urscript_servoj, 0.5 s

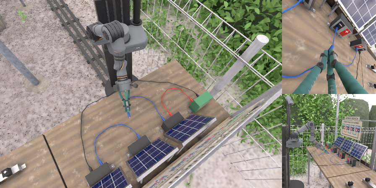R joints 84 -101 47 134 41 -61 101, 559 -107 84, 77 -10 -63, 63 2 77, 9. Torso joints 796. Base. Camera 964 -211 1093, -43 20 -88, 34 94 4
servoj([1.4575, -1.7574, 0.8224, 2.3352, 0.7092, -1.0564, 1.7622])
rq_move(238)
set_torso([0.796])
set_base([0.000, 0.000, 0.0000])

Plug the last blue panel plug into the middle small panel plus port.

servoj([1.3231, -1.2896, 0.9152, 1.9940, 0.1463, -0.7772, 1.5478])
rq_move(255)
